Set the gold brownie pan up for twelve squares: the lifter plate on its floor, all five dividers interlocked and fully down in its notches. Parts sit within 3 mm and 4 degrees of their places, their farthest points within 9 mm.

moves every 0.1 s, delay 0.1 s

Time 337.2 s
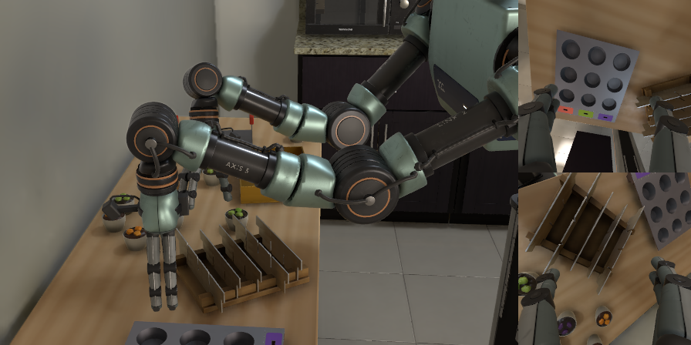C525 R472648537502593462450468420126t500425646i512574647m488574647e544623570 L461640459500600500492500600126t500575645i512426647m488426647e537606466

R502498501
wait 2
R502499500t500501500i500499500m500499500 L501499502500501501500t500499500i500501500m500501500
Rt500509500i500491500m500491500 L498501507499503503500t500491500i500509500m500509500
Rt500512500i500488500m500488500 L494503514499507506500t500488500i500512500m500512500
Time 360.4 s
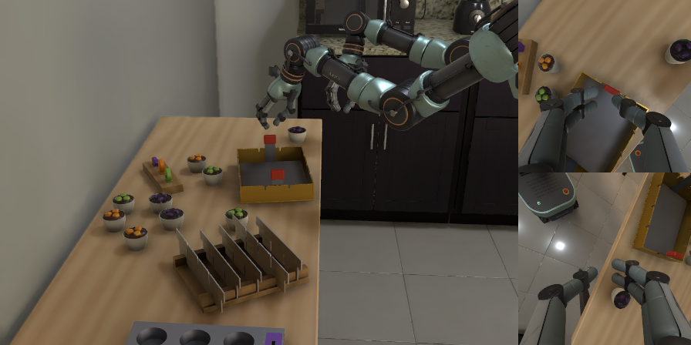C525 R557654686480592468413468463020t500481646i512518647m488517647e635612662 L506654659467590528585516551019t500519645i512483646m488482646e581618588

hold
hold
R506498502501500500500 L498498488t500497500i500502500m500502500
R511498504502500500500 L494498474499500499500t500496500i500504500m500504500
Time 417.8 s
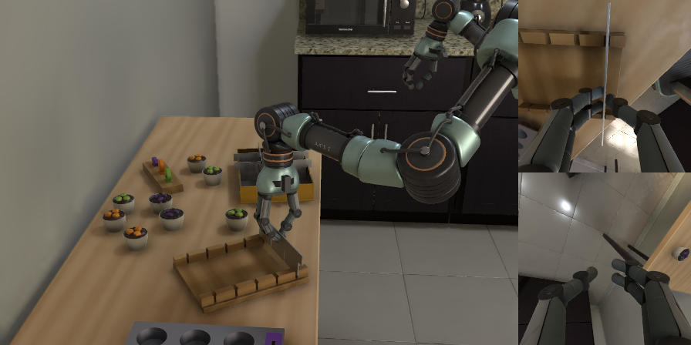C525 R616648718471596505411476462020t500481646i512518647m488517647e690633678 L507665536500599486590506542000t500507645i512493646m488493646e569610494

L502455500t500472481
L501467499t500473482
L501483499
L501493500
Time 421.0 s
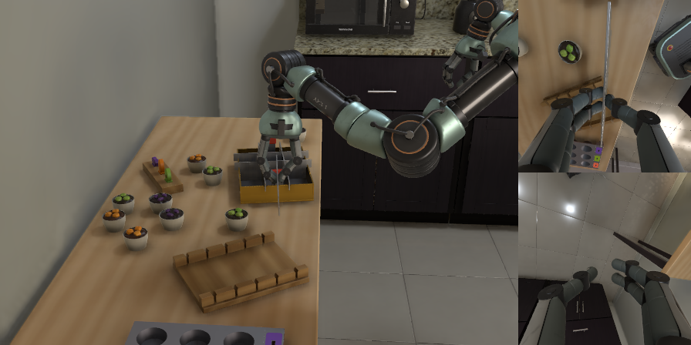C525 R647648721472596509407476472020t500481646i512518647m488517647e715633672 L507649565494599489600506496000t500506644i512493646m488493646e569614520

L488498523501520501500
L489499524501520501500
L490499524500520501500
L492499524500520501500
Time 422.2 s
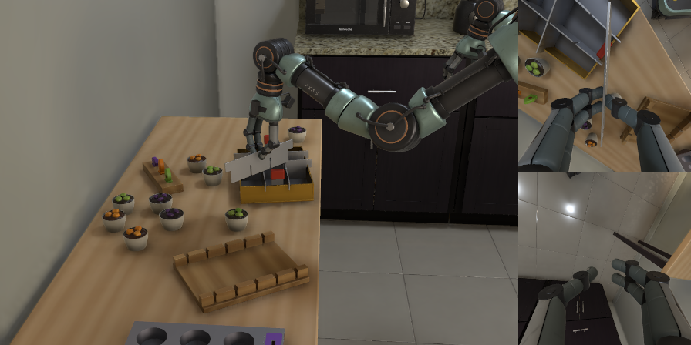C525 R647648721472596509407476472020t500481646i512518647m488517647e716633672 L499649598486599501557509418000t500506644i512493646m488493646e568618553

L507498526501519501500
L509498526501519500500
L512499526501520500500
L513499526500520501500
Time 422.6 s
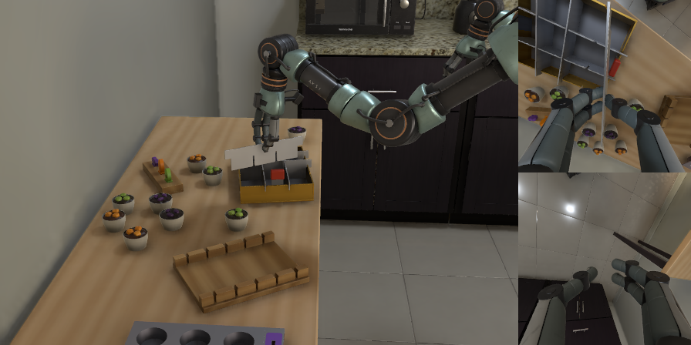C525 R647648721472596509407476472020t500481646i512518647m488517647e716633672 L502649609486599506531510406000t500506644i512493646m488493646e570618560

L513498526500520501500
L513499525500518500500
L510503517501513500500
L506506509501507500500
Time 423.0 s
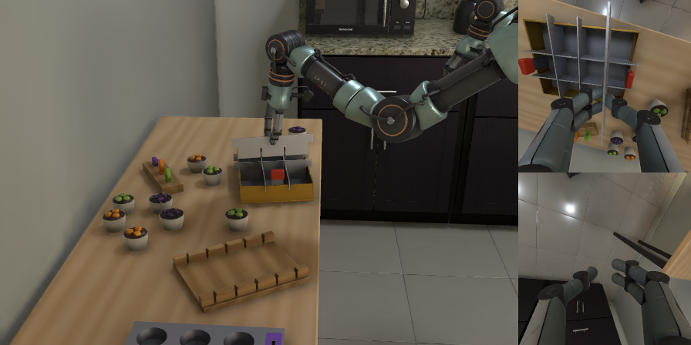C525 R647648721472596509407476472020t500481646i512518647m488517647e716633672 L507649619487599509508510401000t500506644i512493646m488493646e573618566

L503505502
hold
hold
hold
hold
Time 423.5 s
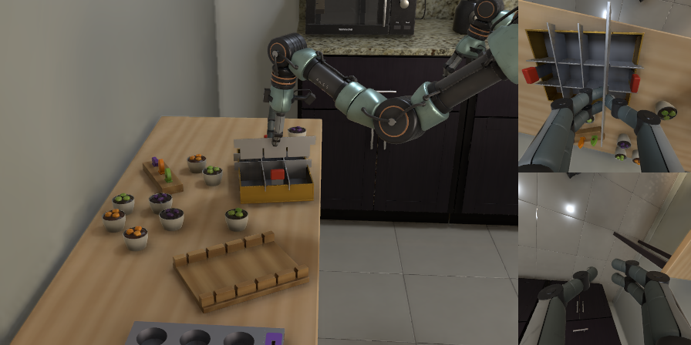C525 R647648721472596509407476472020t500481646i512518647m488517647e716633672 L508651620488599510505510401000t500506644i512493646m488493646e574619567

hold
R501499499
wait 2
L500506499500500499500
L499513499500499497500
L499515499500499497500
L499513499500499497500
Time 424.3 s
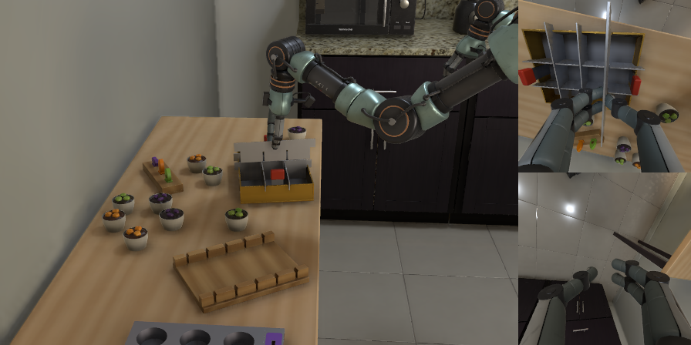C525 R647648721472596509407475472020t500481646i512518647m488517647e716633672 L507655620490599509506510401000t500506644i512493646m488493646e574619567

L500512499500500497500
L500510499501500498500
L500509499501500497500
L501510499501500496500
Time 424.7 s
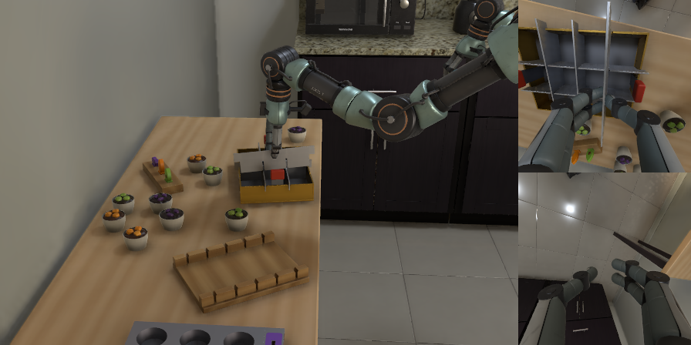C525 R647648721472596509407476472020t500481646i512518647m488517647e716633672 L507660620494599510507510401000t500506644i512493646m488493646e573618567

L501509499
L501510499500500499500
L500507499
L498503499
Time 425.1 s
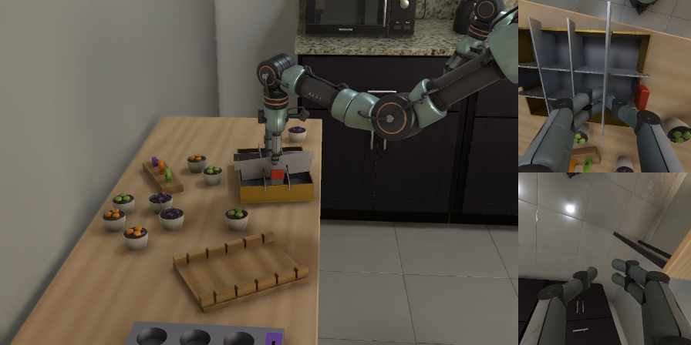C525 R647648721472596509407476472020t500481646i512518647m488517647e716633672 L507665620498599510507510401000t500506644i512493646m488493646e573617568

L500502499500500502500
L502504499499500505500
L505507500498500507500
L506508500496500508500
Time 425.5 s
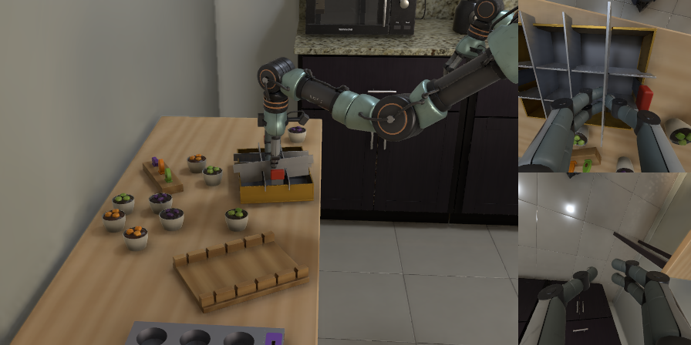C525 R647648721472596509407476472020t500481646i512518647m488517647e716633672 L506666620495599510507510401000t500506644i512493646m488493646e574619567

L505510500495499505500
L502511500494499502500
L501510500495500500500
L501509500496500500500
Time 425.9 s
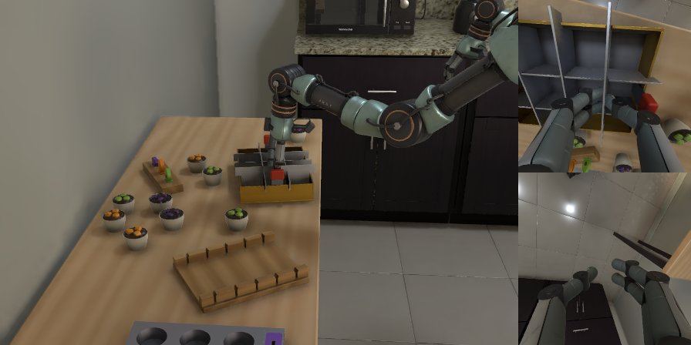C525 R647648721472596509407476472020t500481646i512518647m488517647e716633672 L508671620488599502507503400000t500506644i512494646m488493646e578621570

L501505499
L501501499499500500500
hold
hold
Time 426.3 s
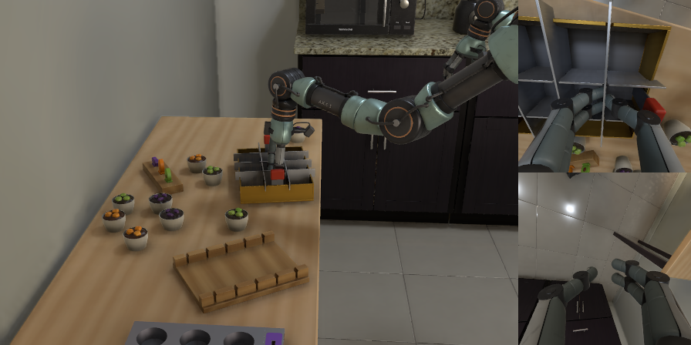C525 R647648721472596509407475472020t500481646i512518647m488517647e716633672 L508673620487599499507500400000t500506644i512493646m488493646e578621571

Lt500480488i500519490m500519490
L501499498t500493497i500507497m500507497
L501498498t500501500i500499500m500499500
L501497498t500502500i500498500m500498500
L500491498t500503500i500497500m500497500
L500481499t500503500i500497500m500497500
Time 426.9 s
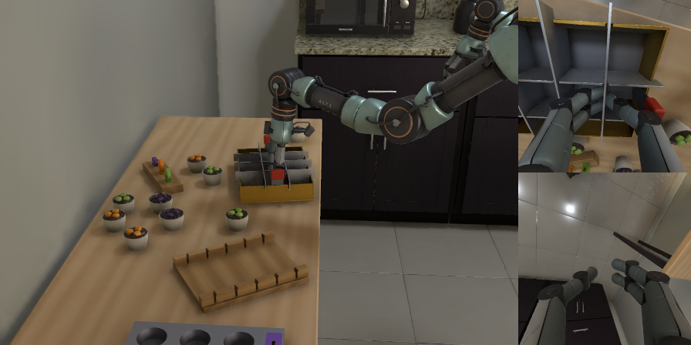C525 R647648721472596509407476472020t500481646i512518647m488517647e716633672 L508673620488599499507500400001t500509645i512491647m488491646e578621571

L500469500
L501460500t500502500i500497500m500498500
L501457499t500502500
L501458499t500502500m500499500
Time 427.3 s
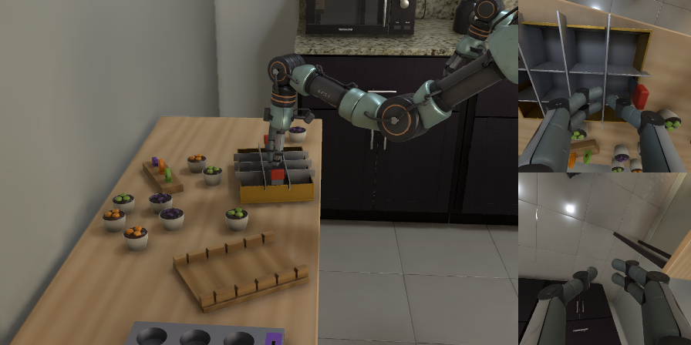C525 R647648721472596509407476472020t500481646i512518647m488517647e716633672 L508660620487599499507500400007t500512645i512488647m488488646e575618572

L501468499m500499500
L500477499
L501489499
hold
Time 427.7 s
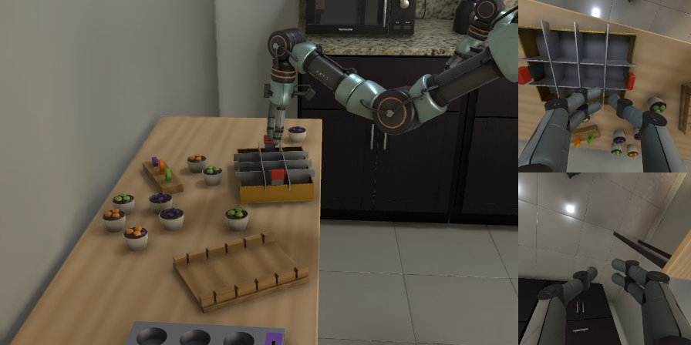C525 R647648721472596509407476472020t500481646i512518647m488517647e716633672 L508649620488599499507500400009t500514645i512487647m488487646e574616573

L501499499
hold
hold
hold
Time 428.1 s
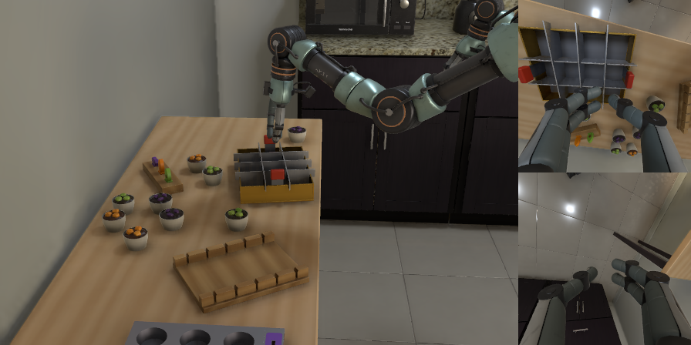C525 R647648721472596509407476472020t500481646i512518647m488517647e716633672 L508648620488599499507500400010t500514645i512487647m488487646e574615573

hold
hold
hold
hold
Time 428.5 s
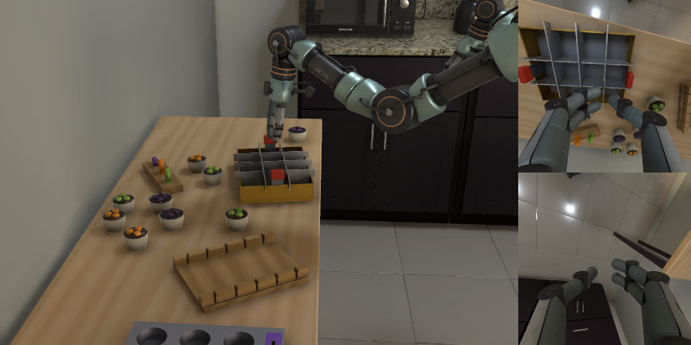C525 R647648721472596509407476472020t500481646i512518647m488517647e716633672 L508648620488599499507500400010t500514645i512487647m488487646e574615573

done
